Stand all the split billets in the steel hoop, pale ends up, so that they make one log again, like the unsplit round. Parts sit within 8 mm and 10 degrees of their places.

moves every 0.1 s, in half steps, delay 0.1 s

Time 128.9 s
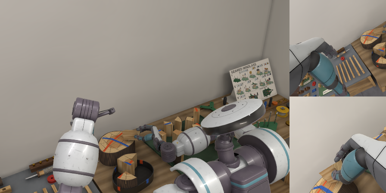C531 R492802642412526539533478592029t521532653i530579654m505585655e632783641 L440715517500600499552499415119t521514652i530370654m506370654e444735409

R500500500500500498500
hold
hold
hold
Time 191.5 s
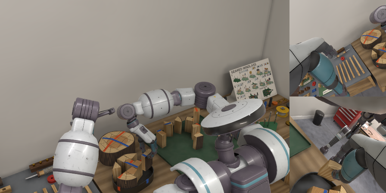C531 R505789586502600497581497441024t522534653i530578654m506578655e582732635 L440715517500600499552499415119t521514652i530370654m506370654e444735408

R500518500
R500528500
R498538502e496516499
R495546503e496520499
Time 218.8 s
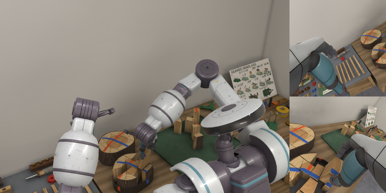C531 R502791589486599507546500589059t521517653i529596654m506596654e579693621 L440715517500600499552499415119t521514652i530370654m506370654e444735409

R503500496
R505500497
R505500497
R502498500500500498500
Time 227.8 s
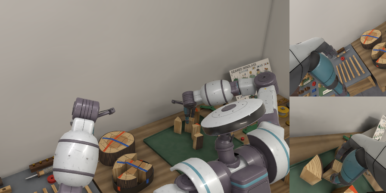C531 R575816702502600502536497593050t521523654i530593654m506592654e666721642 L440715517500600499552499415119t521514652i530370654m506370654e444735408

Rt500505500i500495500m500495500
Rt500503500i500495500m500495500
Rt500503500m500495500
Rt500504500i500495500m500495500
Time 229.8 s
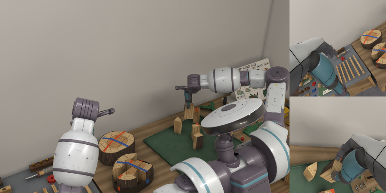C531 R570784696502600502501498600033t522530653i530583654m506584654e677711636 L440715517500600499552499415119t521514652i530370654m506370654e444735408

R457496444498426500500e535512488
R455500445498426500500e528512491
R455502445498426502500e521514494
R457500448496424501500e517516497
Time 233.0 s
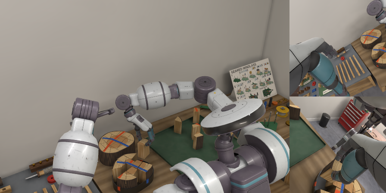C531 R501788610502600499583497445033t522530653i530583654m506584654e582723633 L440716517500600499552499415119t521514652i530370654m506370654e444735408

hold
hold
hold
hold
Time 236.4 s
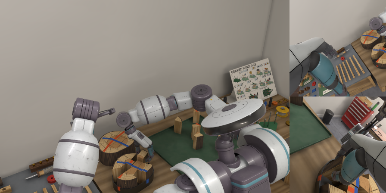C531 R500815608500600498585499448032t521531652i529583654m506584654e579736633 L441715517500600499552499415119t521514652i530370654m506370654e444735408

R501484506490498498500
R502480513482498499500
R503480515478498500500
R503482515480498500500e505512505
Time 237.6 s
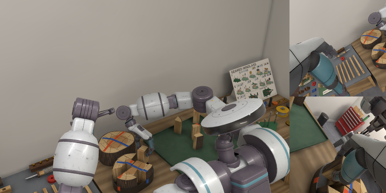C531 R501809611502598478587488451033t521531652i529584654m506584654e581739635 L440715517500600499552499415119t521514652i530370654m506370654e444735408

R499502496500502500500
R494506489500504500500
R492512488500504500500
R495516493
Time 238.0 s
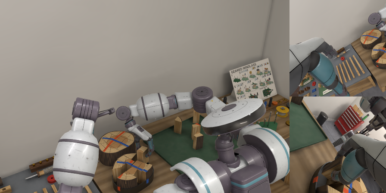C531 R500810610501598478586488450033t523530653i529584654m506583654e580739634 L440715517500600499552499415119t521514652i530370654m506370654e444735408

R500520498
R502524500
R502530500e498514500
R502538502t500518496e498516500
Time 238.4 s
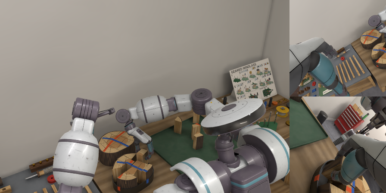C531 R500815609501598478585487450033t523530653i529584654m506583654e580742634 L440715517500600499552499415119t521514652i530370654m506370654e444735408

R502542502e498520500
R502538502500502500500e500520500
R502524500e502512500
R502512500
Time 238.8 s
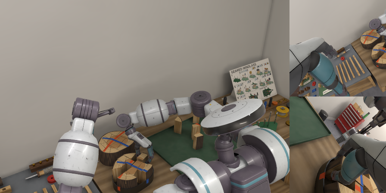C531 R500823609501598478585487449033t522531653i529584654m506584655e579746634 L440715517500600499552499415119t521514652i530370654m506370654e444735409

hold
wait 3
Rt501513497i500492498m500495498
R502498498t500504499i500497499m500498499
Rt500499500i500501500m500501500
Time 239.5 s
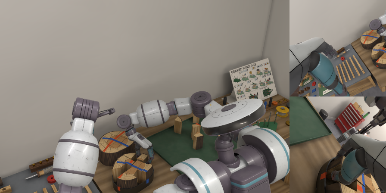C531 R500823609501598478585488449033t522531653i529584654m506584655e580747634 L440715517500600499552499415119t521514652i530370654m506370654e444735409

R502494498
R500474500i500501500m500501500
R500446500t500499500i500501500m500501500e506470503
R500424500t500497500i500503500m500503500e506458503
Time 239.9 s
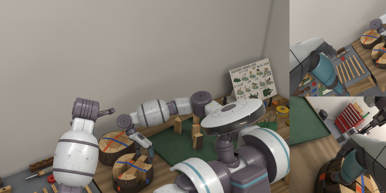C531 R500821609501598478585488449036t522529653i529585655m506585655e580746635 L440715517500600499552499415119t521514652i530370654m506370654e444735409

R504416501t500496500i500504500m500504500e508454503
R513422508500504498500t500497500i500504500m500505500e519458507
R527436521502508498500t500499500m500503500e532458512
R549462545505512497500e555474522
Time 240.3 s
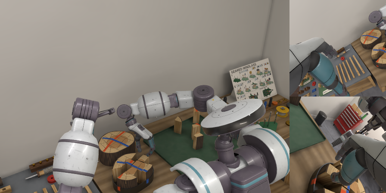C531 R501805609501598479584488448043t522526653i529589655m506589655e583737636 L440715517500600499552499415119t521514652i530370654m506370654e444735409

R567480567505516497500e572484529
R586500578505516495500e588494532
R592496586507516497500e596486529
R595498584507516497500e595490525
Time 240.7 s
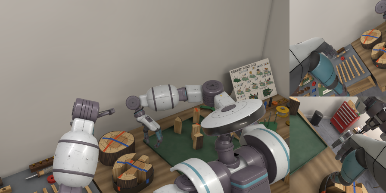C531 R514800621501598482578488439045t522525653i529590655m506590655e597732641 L440716517500600499552499415119t521514652i530370654m506370654e444736409

R597500582507518497500e596494521
R595500582507518495500t499500500e591496516
R595500584507518495500e587492512
R595502584507516497500e588494508
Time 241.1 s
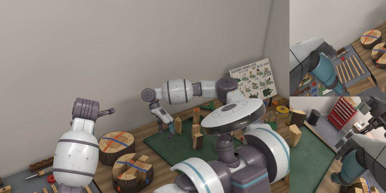C531 R534799639501599487570490429045t522525653i529590655m506590655e618730646 L440715517500600499552499415119t521514652i530370654m506370654e444735408

R594500586507516497500e582494505
R597500584507516497500e579498502
R597502582507516497500e575500499
R595500584507518497500e572500497
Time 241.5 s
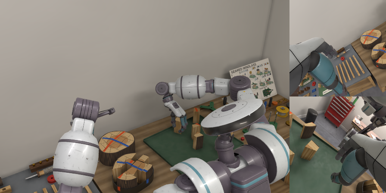C531 R554800657501600491561492421045t521525653i529590655m506590655e635730647 L440716517500600499552499415119t521514652i530370654m506370654e444735408

R593506584507518497500e564502495
R586510576507516497500e556502494
R577508569508514499500e548498494
R562510554506510499500
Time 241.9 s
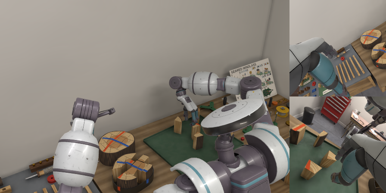C531 R574801674501600495550495414045t521525653i529590655m506590655e649730646 L440715517500600499552499415119t521514652i530370654m506370654e444735408

R548510541504508499500
R524504523
hold
R498500500
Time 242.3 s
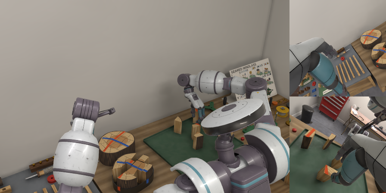C531 R584802683501600497545497411045t521525653i529590655m506590655e655731646 L440715517500600499552499415119t521514652i530370654m506370654e444735408

hold
R500498502500502498500t500498500i500502500m500502500
R503492509500518500500t500495500i500506500m500506500
R503486519502536500500
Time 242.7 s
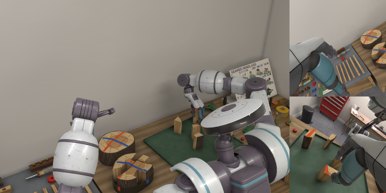C531 R584802683502600498544497410045t521525653i529591655m506591655e655731646 L440715517500600499552499415119t521514652i530370654m506370654e444735408

R506488534502556500500e513498498
R508492546502566500500e515500497
R511494553502572500500e521504496
R511498553502576500500e527512497
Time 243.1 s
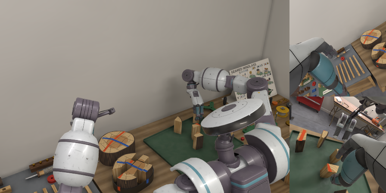C531 R585800690501600498510498401055t521521653i529596655m506596655e657731645 L440715517500600499552499415119t521514652i530370654m506370654e444735408

R509500552502576502500e534510494
R509500554502576502500e536508492
R511498555502576502500e540504491
R511500553502576502500e545502490
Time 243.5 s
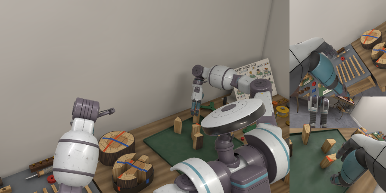C531 R587799701501600499458499409055t521521653i529596655m506596655e662733644 L440715517500600499552499415119t521514652i530370654m506370654e444735408

R511500553502576502500e551502485
R509498554504576503500e554500483
R509500554504576503500e554496481
R509502552504576503500
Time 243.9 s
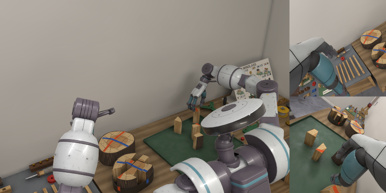C531 R589800712500600499417500445055t521521653i529596655m506596655e671733642 L440715517500600499552499415119t521514652i530370654m506370654e444735408

R509506552502574502500
R510510548501570504500e544498483
R507510542503562505500e540490483
R506508534504550503500
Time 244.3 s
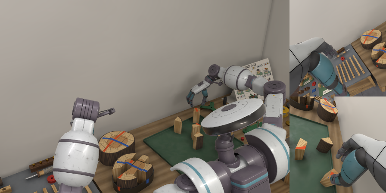C531 R590801723499600499400499494055t521521653i529596655m506596655e680733639 L440715517500600499552499415119t521514652i530370654m506370654e444735408

R501504516502528500500
R501502506502510500500
hold
hold
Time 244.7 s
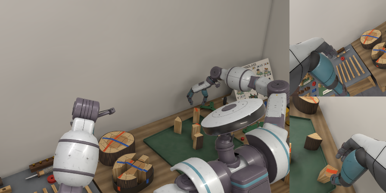C531 R591802727499600500402499518055t521521653i529596655m506596655e683731637 L440715517500600499552499415119t521514652i530370654m506370654e444735408

hold
hold
R500520498
R502542500
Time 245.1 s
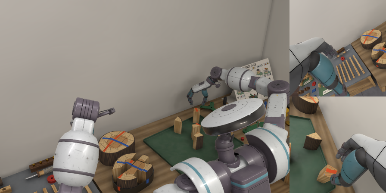C531 R591802727498600501402498518055t521521653i529596655m506596655e683731637 L440715517500600499552499415119t521514652i530370654m506370654e444735408

R502556500
R502552502e495516503
R500544500
R500532498
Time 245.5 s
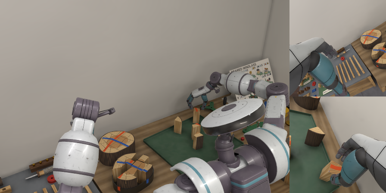C531 R592813728499600501402499518055t521521653i529596655m506596655e683735638 L440715517500600499552499415119t521514652i530370654m506370654e444735408

R500516498
hold
hold
hold
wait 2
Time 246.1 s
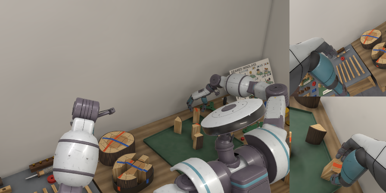C531 R592816727499600501402498518055t521521653i529596655m506596655e683737638 L440715517500600499552499415119t521514652i530370654m506370654e444735408

hold
R500500502
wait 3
Rt500505500i500497500m500496500
Rt500506500i500495500m500494500
hold
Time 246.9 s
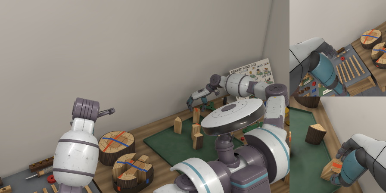C531 R592816728499600501402498518054t521521653i529596655m506596655e682737638 L440715517500600499552499415119t521514652i530370654m506370654e444735408

Rt500504500i500495500m500494500
Rt500503500i500495500m500494500
Ri500495500m500494500
Rt500498500i500495500m500499499
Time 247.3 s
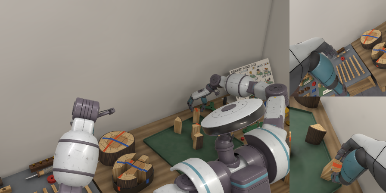C531 R592816728499600501402498518042t521527653i529589655m506588655e682737638 L440715517500600499552499415119t521514652i530370654m506370654e444735408

Rt501500500i500499500m500499499
Rt501507499i500497499m500497499
Rt501515497i500493498m500495499
Rt501519496i500490497m500494498
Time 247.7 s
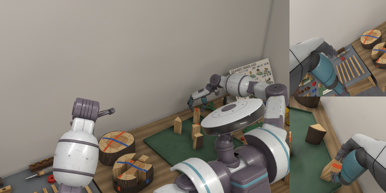C531 R592816728499600501402498518040t521526653i529587655m506586654e682737638 L440715517500600499552499415119t521514652i530370654m506370654e444735408

Rt501517497i500490498
R500482500t501517497i500490498m501493498
R500450500
R500412500e507460493
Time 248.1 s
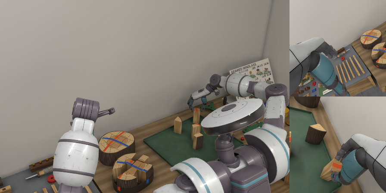C531 R592815728499600501402499518037t522528653i529586654m505586654e682737638 L440715517500600499552499415119t521514652i530370654m506370654e444735408

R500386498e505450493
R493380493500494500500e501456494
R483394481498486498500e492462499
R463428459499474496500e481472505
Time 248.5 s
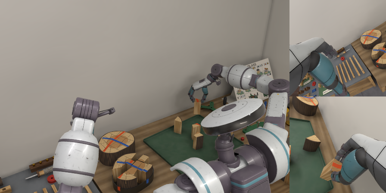C531 R591794727498600501401498516037t522529653i530586654m506586654e684728636 L440715517500600499552499415119t521514652i530370654m506370654e444735408

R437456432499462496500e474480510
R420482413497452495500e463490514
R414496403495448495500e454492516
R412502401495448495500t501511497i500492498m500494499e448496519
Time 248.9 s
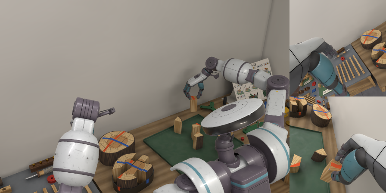C531 R580783715501600500400501491024t522537652i529581653m506582653e679724638 L440715517500600499552499415119t521514652i530370654m506370654e444735409

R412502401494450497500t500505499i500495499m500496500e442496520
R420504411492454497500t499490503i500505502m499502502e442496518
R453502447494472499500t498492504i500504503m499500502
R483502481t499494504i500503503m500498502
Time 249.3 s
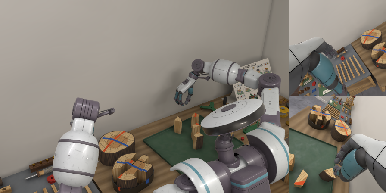C531 R563783695504600498410503457010t523546650i529574652m506577653e668722641 L440715517500600499552499415119t521514652i530370654m506370654e444735409

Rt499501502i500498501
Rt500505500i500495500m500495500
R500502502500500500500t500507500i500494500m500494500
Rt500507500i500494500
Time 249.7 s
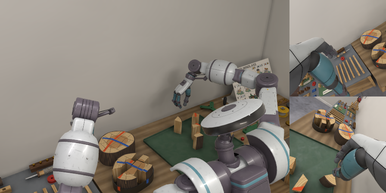C531 R561783692504600497412502453015t521540654i529576655m506575655e667723642 L441715517500600499552499415119t521514652i530370654m506370654e444735409

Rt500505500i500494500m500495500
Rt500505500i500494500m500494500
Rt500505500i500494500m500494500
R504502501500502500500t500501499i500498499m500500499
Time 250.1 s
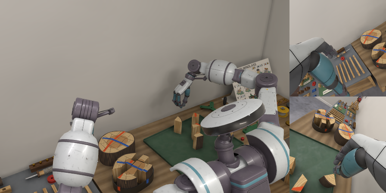C531 R560783692504600497412502453001t522547654i529569655m506568655e666723642 L440716517500600499552499415119t521514652i530370654m506370654e444735409

R514512511502514500500t500494500i501506500m500508500
R531524522502528500500t500483500i500515501m500521501
R558522539504542503500t500473500i500526500m500524500e566508481
R580512553503552505500t500476500i500519500m500517500e583504468
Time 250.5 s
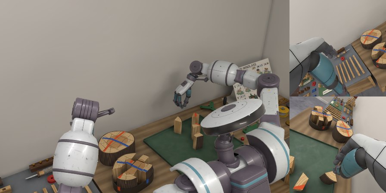C531 R563786694504600497408503462009t522544654i530573655m506574655e670724641 L440716517500600499552499415119t521514652i530370654m506370654e444735409

R591510561505560505500i500516499m500513499e588502465
R587520558505560505500e584508462
R569540547503556505500e566512469
R547562531503550505500i500501500e553518475
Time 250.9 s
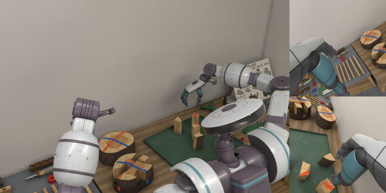C531 R580789706501600499400501501054t521520654i530595655m506594654e687725634 L441715517500600499552499415119t521514652i530370654m506370654e444735408

R527566519504540503500e536514482
R516554513504532503500e522510490
R509532506502518502500e511504494
hold
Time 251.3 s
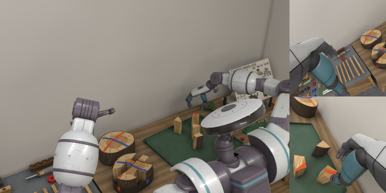C531 R588801711499600500405499531056t521520654i530596655m506596654e695727631 L440715517500600499552499415119t521514652i530370654m506370654e444735409

hold
hold
R498522500500502498500
R498542500
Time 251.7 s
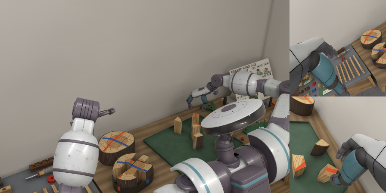C531 R588803711498600501406498534056t521520654i530596655m506596654e696727630 L440715517500600499552499415119t521514652i530370654m506370654e444735409

R498554498500502498500
R498550500500502500500
R498542500
R500532500e495506503
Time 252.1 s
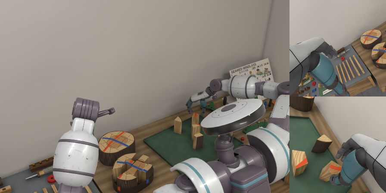C531 R588812711499600501406499535056t521520654i530596655m506596654e695730631 L440715517500600499552499415119t521514652i530370654m506370654e444735409

R500516500
R500506498
hold
hold
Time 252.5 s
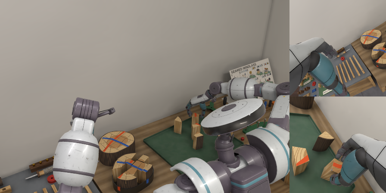C531 R588816711499600501407499535056t521520654i530596655m506596654e694731632 L440715517500600499552499415119t521514652i530370654m506370654e444735408

Rt500503500i500498500m500499500
Rt500506500i500495500m500495500
Ri500495500
Rt500505500i500495500m500495500
Rt500505500i500495500m500495500
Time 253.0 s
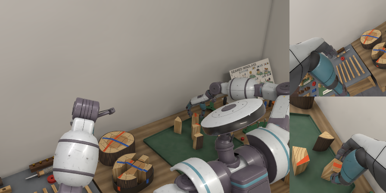C531 R588816711499600501407499536050t522523654i530593655m506593654e694731632 L440715517500600499552499415119t521514652i530370654m506370654e444735408

Ri500495500
Rt500505500i500494500m500495500
Rt500501499i500499499m500501500
Rt500508499i500496499m500499500
Rt501515497i500492498m500497499
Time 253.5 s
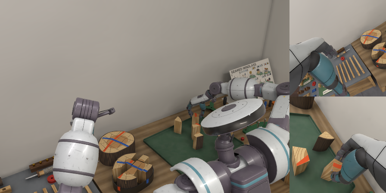C531 R588816711499600501407499536040t522527654i530587655m506587655e694731632 L440715517500600499552499415119t521514652i530370654m506370654e444735408

R500494500t501519496i500488498m500494499
R500468500t501517496m500494498
R500432500t501518496i500487497m500493498
R500398500e510466490 Le500502500
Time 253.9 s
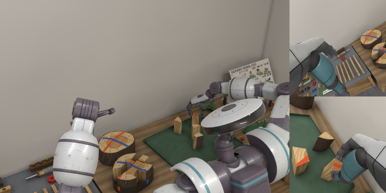C531 R588816711499600501407499536038t521529653i530587655m506588655e694731631 L440715517500600499552499415119t521514652i530370654m506370654e444735408

R498380498e506460491
R490386490500490498500e497462495
R478408478498478498500
R452444453497462495500
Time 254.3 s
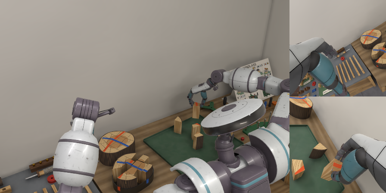C531 R587792710499600501406498533037t521529653i530587655m506587654e696724629 L440715517500600499552499415119t521514652i530370654m506370654e444735408

R427468430497450495500e458488521
R414490414497444495500e444490529
R409496407495442495500e436494531
R407500404493440495500e425496533
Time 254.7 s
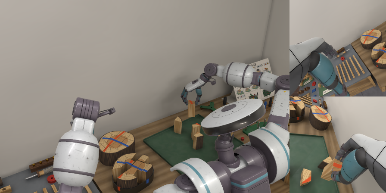C531 R575783697501600500400501502037t521529653i530587655m506587654e688721633 L440715517500600499552499415119t521514652i530370654m506370654e444735409

R407504404492438497500e417496534
R407502406492440497500e411498533
R407502406492440497500e403500531
R407506404491440496500e393502530
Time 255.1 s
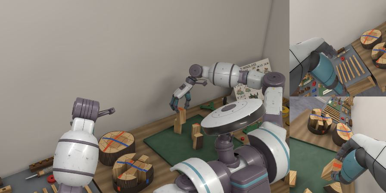C531 R556783678505600498408504460037t521529653i530587655m506587654e672720640 L440715517500600499552499415119t521514652i530370654m506370654e444735409

R407500406490440498500e388498525
R407500406490440498500e383504520
R409502407490442498500e375508516
R409502407490442498500e372512510
